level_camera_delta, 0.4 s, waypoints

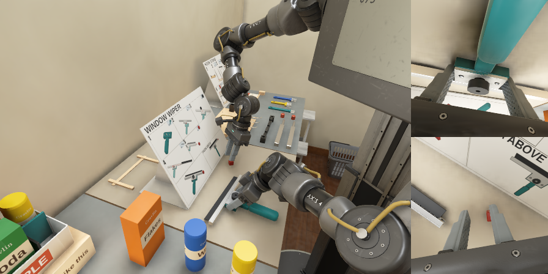R 108 534 767, -23 97 -10, -35 1 94, 30. L 112 576 574, -49 83 27, -49 0 -87, 71. Base. Camera 594, 1 51 86, 100 -2 0

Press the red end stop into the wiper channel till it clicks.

R506488510516451510500 L500500500500500500491 B500500500
